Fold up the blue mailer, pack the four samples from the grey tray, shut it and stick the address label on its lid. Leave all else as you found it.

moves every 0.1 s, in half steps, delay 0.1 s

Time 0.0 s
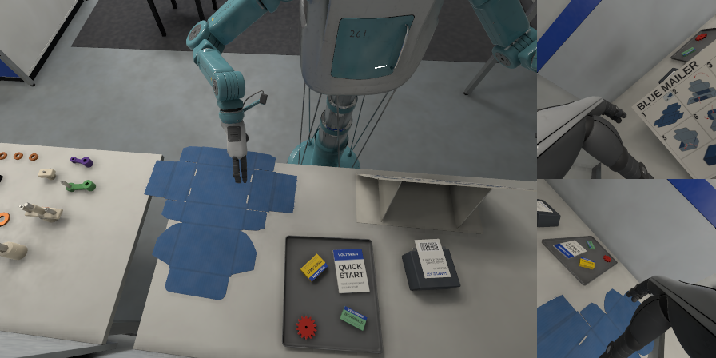C565 R476679350500600500500500400096t515488623i521606624m504606625e447647439 L681668343500600500500500600096t515512623i521394624m504394625e684656429

hold
B499498500
B498492499
B496484499
B493475498
B490467497
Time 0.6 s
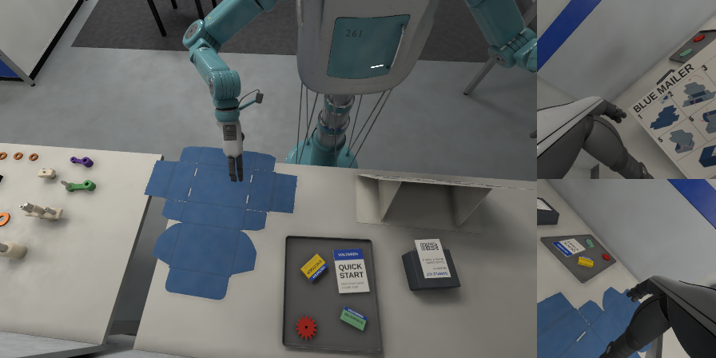C565 R469679352500600500500500400096t515488623i521606624m504606625e441647441 L674668344500600500500500600096t515512623i521394624m504394625e678656431

B488460496
B487454496
B485449496
B484444495
B483439495
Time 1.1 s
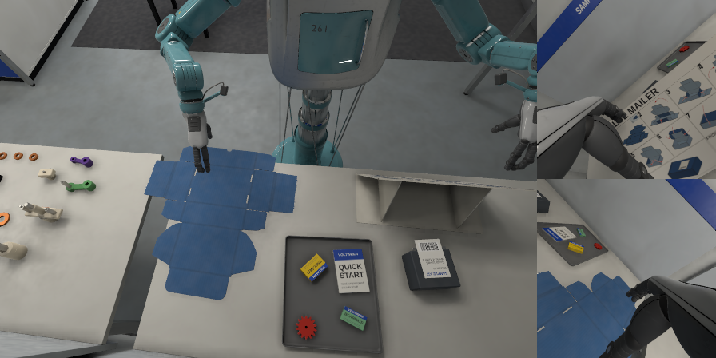C565 R442679361500600500498500400096t515488623i521606624m504606625e415647451 L647668350500600500502500600096t515512623i521394624m504394625e651656436

B482436495
B481434494
B480433494
B480433494
B481434495
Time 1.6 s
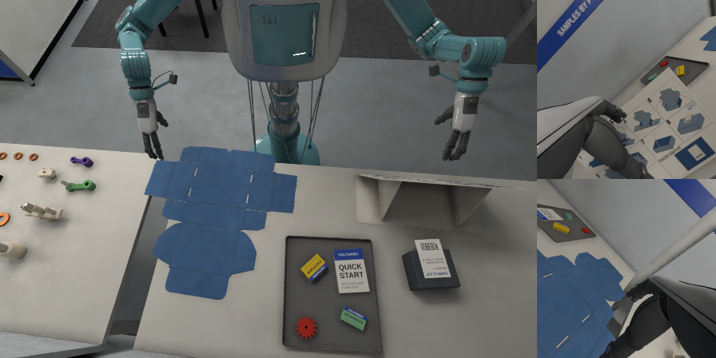C565 R404679374500600500496500400096t515488623i521606624m504606625e379647465 L608668360500600500504500600096t515512623i521394624m504394625e615656445

B481435495
B482438495
B483442495
B485447495
B486452495
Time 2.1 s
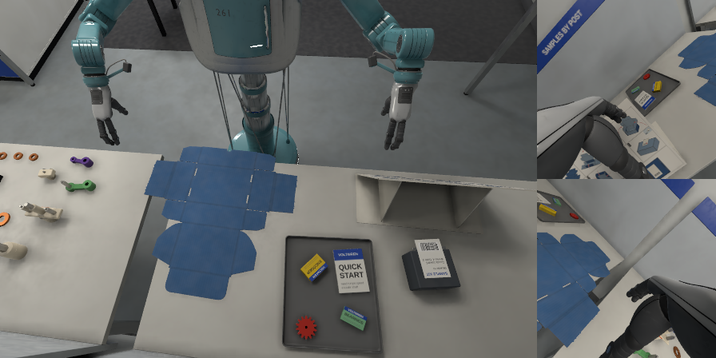C565 R372679386500600500494500400096t515488623i521606624m504606625e352647476 L576668368500600500506500600096t515512623i521394624m504394625e588656453

B488458496
B490465497
B492473498
B494481499
B497489499
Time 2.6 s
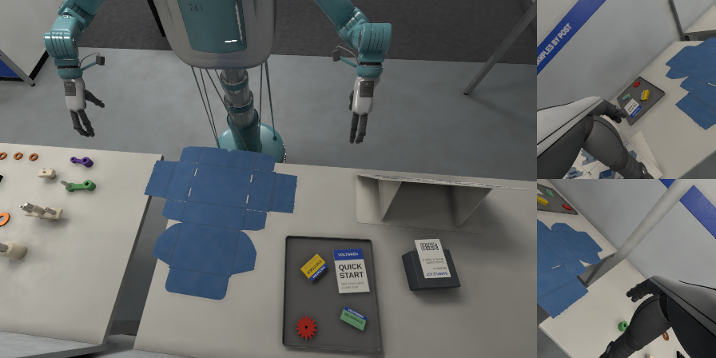C565 R351679394500600500493500400096t515488623i521606624m504606625e331647485 L555668374500600500507500600096t515512623i521394624m504394625e566656458

hold
hold
hold
hold
hold
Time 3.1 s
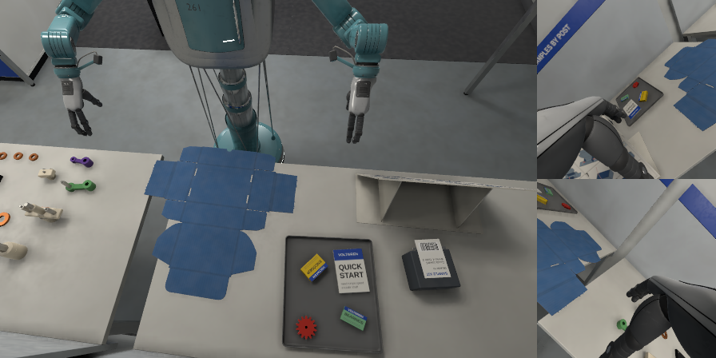C565 R350679395500600500493500400096t515488623i521606624m504606625e328647486 L554668374500600500507500600096t515512623i521394624m504394625e563656459

hold
hold
hold
R500506500 L500506500
R500518500e498514500 L500518500e510510503
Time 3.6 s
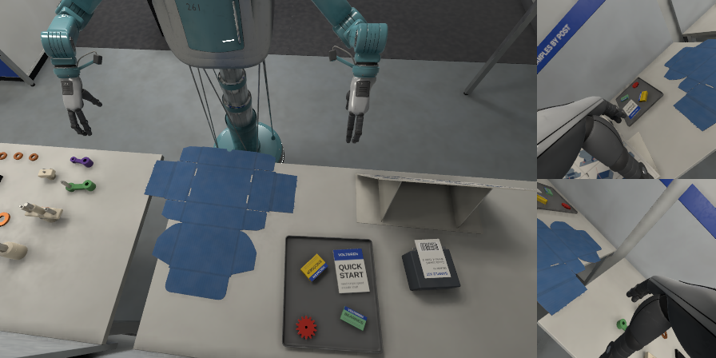C565 R350679395500600500493500400096t515488623i521606624m504606625e328647486 L554668374500600500507500600096t515512623i521394624m504394625e563656459

R500534500e496528499 L500532500e516522504
R500546500e496538499 L500546500e514532504
R500554500e498542502 L498556498e509536507
R500550500e498542500 L500552500e509538505
R500546500e496542499 L500546502e508538503
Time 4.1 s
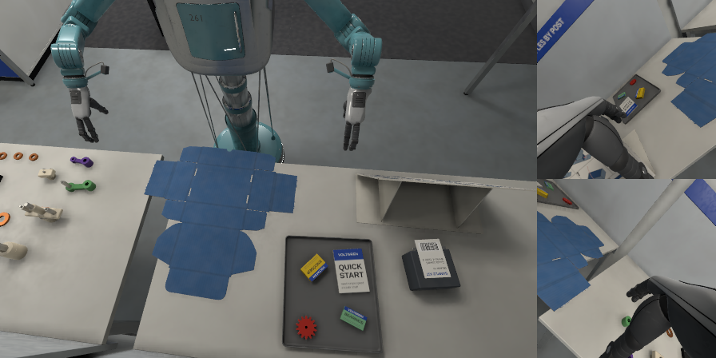C565 R350690395500600500493500400096t515488623i521606624m504606625e328655486 L554679374500600501507499600096t515512623i521394624m504394625e566662461

R500544500e496540499 L500544500e508538501
R500548500e498542500 L500548500e508538501
R500546500e498542498 L500546500e508538501
R500542500e496540497 L500542500e508536499
R500542500e496540497 L500542500e508536501
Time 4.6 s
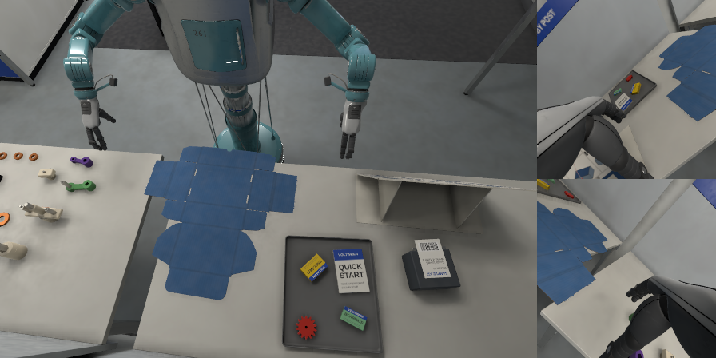C565 R350702395500600500493500400096t515488623i521606624m504606625e327666486 L554691374500600500507500600096t515512623i521394624m504394625e568672462

R500538500e496538497 L500538500e510532501
R500528500e494532497 L500528500e512528498
Re494518497 Le512512500
hold
hold
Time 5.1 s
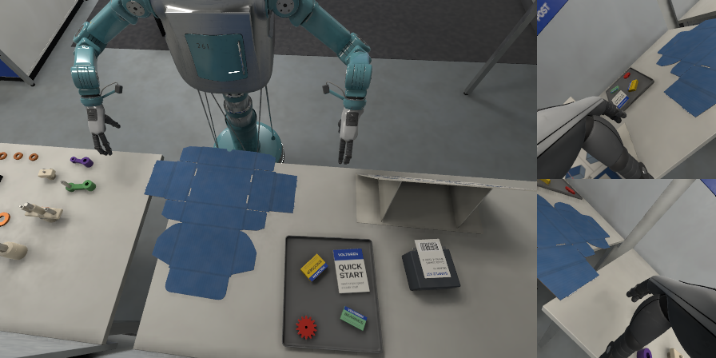C565 R350709395500600500493500400096t515488623i521606624m504606625e325674486 L554698374500600500507500600096t515512623i521394624m504394625e571679462

hold
hold
R513514461492496499500t500501501i500499501m500498500 L482514469496504501500t500499500i500501500m500502500
R529526423484494500500t500507501i500493501m500493500 L462526438490508503500t500493501i500507501m500507500
R539532402482494502500t500511501i500488501m500488500 L450534423485512504500t500489501i500512501m500512500
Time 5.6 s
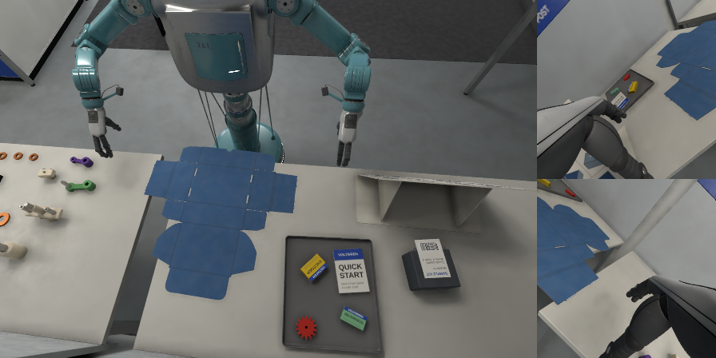C565 R353711387500600495495495400096t515490624i521603625m504604625e328678481 L550701368499600497510503599096t515510624i521397625m504396625e569681458

R545534403480492499500t500515501i500486501m500488500 L445536426483512504500t500485501i500514501m500512500
R553532408480492499500t500513500i500488500m500488500 L441534429483510504500t500487500i500512500m500512500
R560532411480492499500t500512500i500489500m500488500 L435534431483510504500t500488500i500511500m500512500
R566532412478494501500t500513500i500489500m500488500 L430536434485512504500t500487500i500511500m500512500
R572532415478494501500t500514500i500489500m500488500 L426538437486512502500t500493500i500505500m500511500
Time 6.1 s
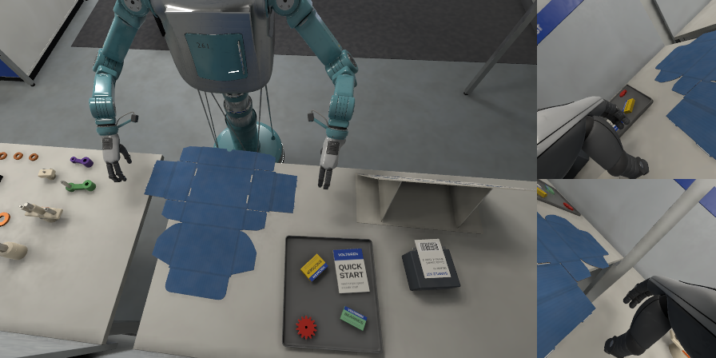C565 R367720362501598478502478402059t515510624i521583626m504585625e342691464 L534710349495599485519516597059t515490624i521417626m504415625e558688446

R579530420480492499500t500511500i500489500m500488500 L421538441484510502500t500495500i500505500m500505500
R585528425480492499500t500508499i500494499m500497499 L417538444483510504500t500502500i500501500m500501500
R588528429478492499500t500498500i500498500m500499500 L412536448483512504500t500491499i500508499m500502499
R585526437480494499500t500499500i500499500m500499500 L410536451483512504500t500499500i500502500m500502500
R556516461488496500500t501513497i500489498m500493499 L407536457483510504500t500493499i500505499m500503499
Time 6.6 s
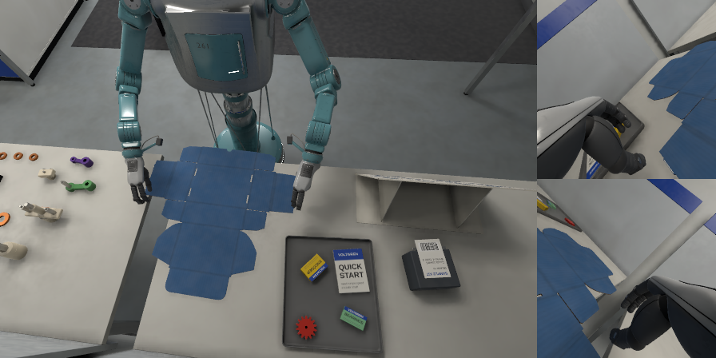C565 R387726344504593463507463407041t515519624i521574625m504577625e357697454 L515718335491596474528528592046t515484624i521423625m504421625e546692439

R522506487494498501500t500501500i500498500m500498500 L406534461485510504500t500502500i500498500m500500501
R504500499t500506500i500496500m500498500 L404532465485512504500
Rt499495502i500505501 L407530469485510504500
L442520482490506503500
L478508495
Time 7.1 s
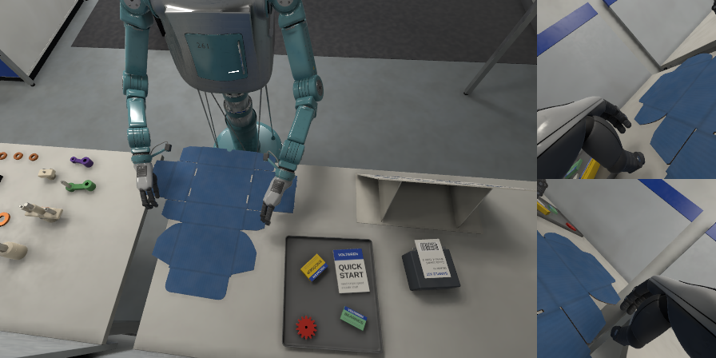C565 R392728341503591459509459409033t515524624i521570625m504572625e364699451 L491727325484592463535540585047t515484624i521423625m504422626e530695432

Rt500498500
hold
R498506500 L500504500
R498530500 L500528498
R498552502 L502552498
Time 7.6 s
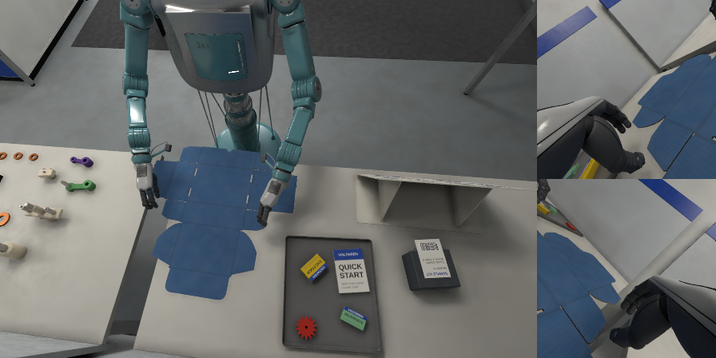C565 R391730341504591459509459409036t515521625i521572625m504572625e364699451 L490729325484591462535541584047t515484624i521422625m504422626e528695431

R500552502 L502552500
R500536502 L500536502
R507518505 L495518507
R513506508 L492510517
R512500514498490500500 L494510531502498500500t501502501
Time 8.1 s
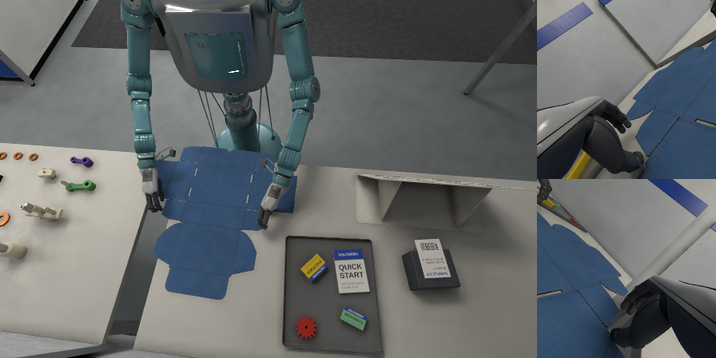C565 R392738342504591459509459409036t515521625i521572625m504572625e367701452 L490736326484591462535541584044t514481624i521422625m504422626e527696432

R509500521496480499500 L500508542502496498500t502504501
R505500525496476499500 L506506557500494498500t502506501
R507500523498478498500 L510506562500492500500t502508501
R507498521498478498500 L508506543t501509501
R505500521496478499500 L505508523t501510501
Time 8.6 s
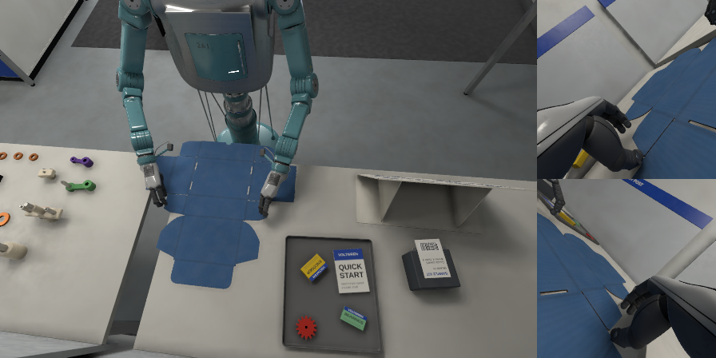C565 R395738347511590458524457413036t515521625i521572625m504572625e358698455 L490737337486591461531541586042t515479624i521422625m504422626e528702443

R503500521496480499500 L506508533502496500500t501510501
R505500521498480500500 L509508552502494500500t501510501
R507500521498480498500 L506508543502494500500t500511501
R505500521496478497500 L503508523t500511500
R507500523496476497500 L503510523500496498500
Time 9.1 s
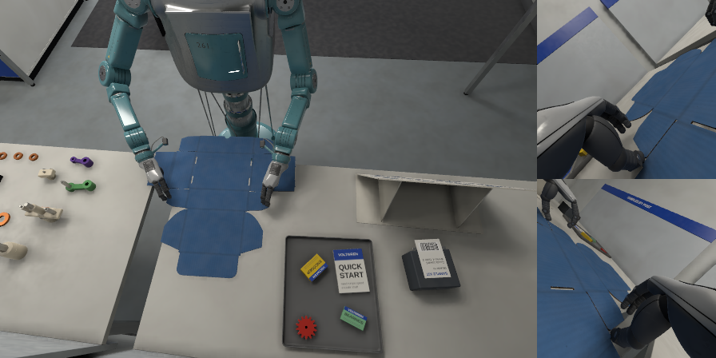C565 R397738354521588458541453421036t515521625i521572625m504572625e345689454 L491736346487591461528541587045t516482625i521422625m504422626e528706453

R505500525498476500500 L505510535500496498500t500511500
R502500518498484500500 L506510531
hold
Lt500511500
hold
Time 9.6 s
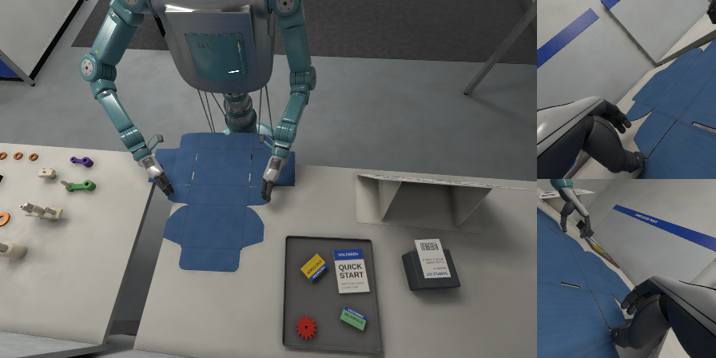C565 R397738357526588459549452427036t515521625i521572625m504572625e338680450 L492736350488591460527541587046t516483624i521422625m504422626e528707458

hold
hold
R495488493 L502492500t499511501
R492478487500498500500 L502476502
R499482490498490498500 L489474519500502500500
R499494496498486498500 L475488539500504502500t500495500e488508531
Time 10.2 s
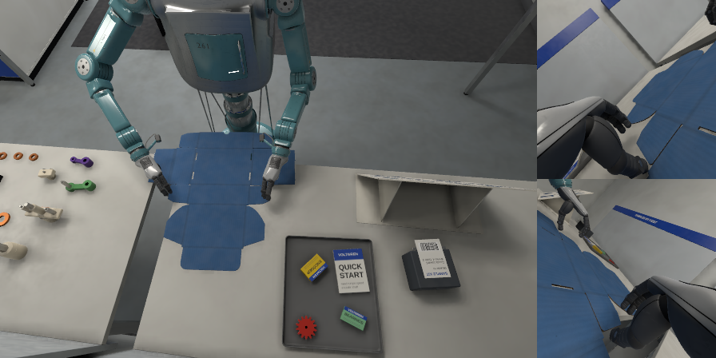C565 R397735355527587460551451429036t515521625i521572625m504572625e337674446 L491733352488591461527541587057t515494625i521422625m504422626e528708459

R492498499498484500500 L465498550500506502500t500491499
R494500503496480499500 L458498557502506502500
R497500504494472497500 L448500574502508500500e491508553
R497502504494466497500 L438500586500510502500t500498500e500504559
R497500506496464497500 L433500594500512502500e497502564
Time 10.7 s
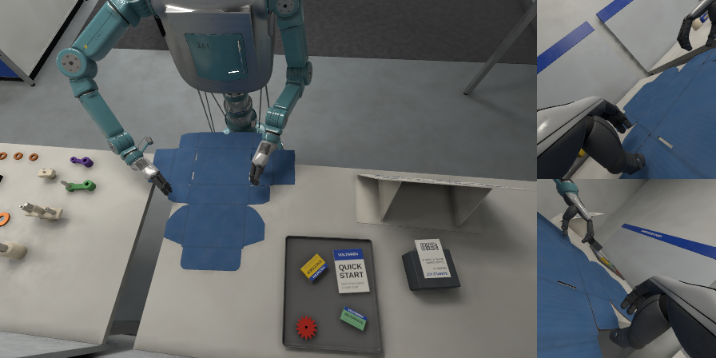C565 R396734355537585462564447444036t515521625i521572625m504572625e338659433 L479732369484591462532541585048t515485624i521422625m504422626e525710472

R499500506496464497500 L433500594502512502500e502498559
R499500504494464497500 L431500594502510502500e498496556
R497502504494464499500e535518477 L433500592502510502500e503494551
R497500504494464497500 L433500592502512502500e497494552
R497504506496470497500 L445502579502510502500e498494542
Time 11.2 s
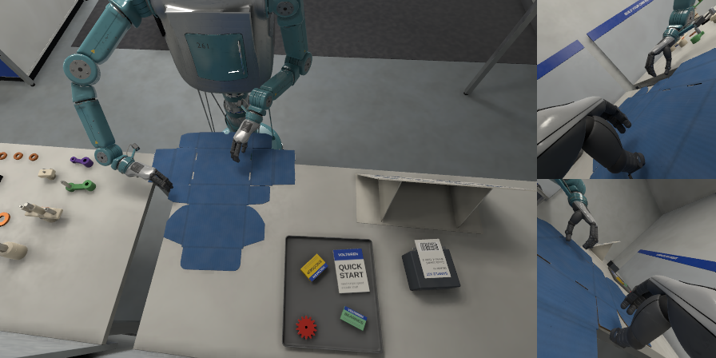C565 R396734357550582473577443470036t515521625i521572625m504572625e347660425 L461732394479591465540541582047t515484624i521422625m504422626e524709487

R502508502498482500500 L468512544e501496522
R502512500 L490520513500502500500e505496505
Re503514505 L500524500e509498495
L500524498
L500524498
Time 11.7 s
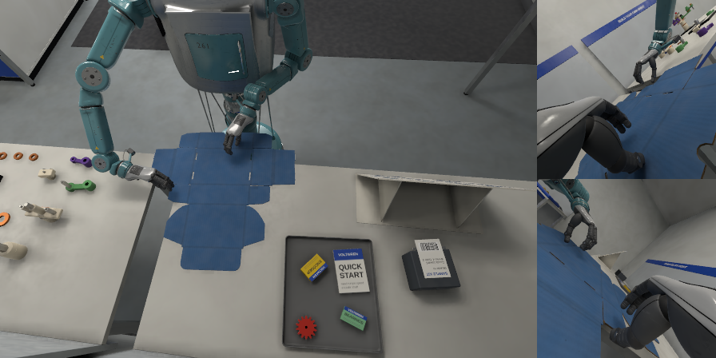C565 R396736358552582476579443477036t515521625i521572625m504572625e352664424 L456736399478591465542541581047t515484624i521422625m504422626e525708490

R506500499 L500522498
R522500499
R535500497 L500506500
R541500497
R535498497 L500498500t501500500
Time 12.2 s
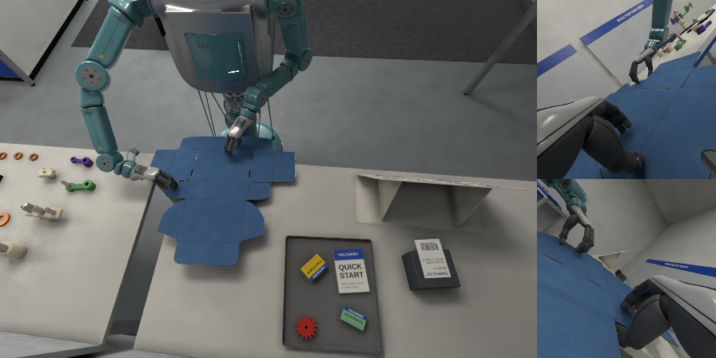C565 R401735357552582476579443477036t515521625i521572625m504572625e352664424 L456739399478591465542541581047t515484624i521422625m504422626e525708490

R520494499 L500484500
R506490499 L501470492506502499500
L499458476519502496500
L500466456531502492500
L504488440536502489500
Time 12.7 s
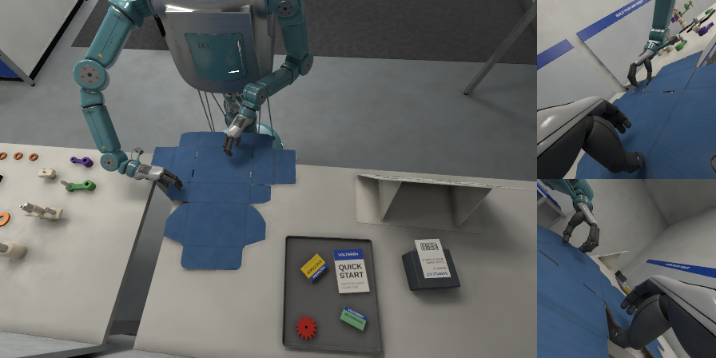C565 R404734357552582476579443477037t515520625i521572625m504572625e352662423 L457733396480594474543532584047t516484624i521422625m504422626e525709484

Rt501501499 L507506430536504489500
L508512426536504491500e491486376
L507516436529504492500e503478389
Rt500501500 L505522462517502494500e504484440
L500528488e500496486
